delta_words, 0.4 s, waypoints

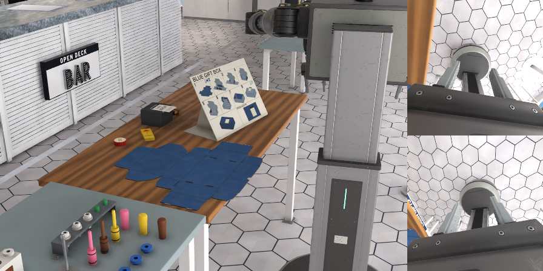R 785 726 2180, -14 99 4, 96 14 -25, 60. L 490 726 2258, 13 99 -4, 96 -14 -25, 61. Base. Camera 924, 0 39 92, 100 1 0

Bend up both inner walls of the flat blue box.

R left 1 up 1 near 1 tipaway 0 L left 1 up 1 near 2 tipaway 0 B436497552
